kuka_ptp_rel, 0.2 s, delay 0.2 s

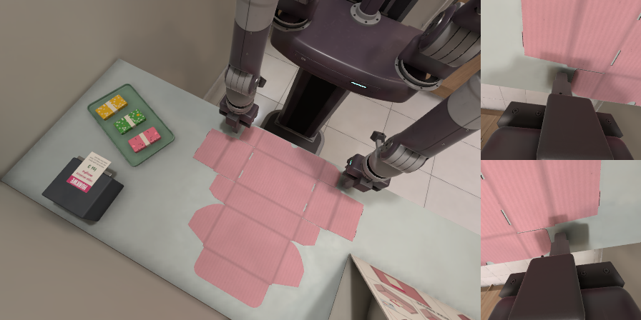R joints -1 29 24 117 -2 9 3, 366 -183 862, 0 0 -100, 1 -100 0, 0. L joints -1 29 24 118 -1 9 3, 364 182 862, 0 0 -100, 1 -100 0, 0. Torso joints 718. Base. Camera 687 -45 1488, -35 -12 -93, -47 88 7

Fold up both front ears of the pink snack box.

R: PTP_REL {A1 -1.00, A2 -0.07, A3 -0.07, A4 -0.04, A5 -0.07, A6 0.19, A7 1.07}
L: PTP_REL {A1 -1.03, A2 -0.03, A3 -0.09, A4 -0.10, A5 0.03, A6 0.21, A7 1.00}
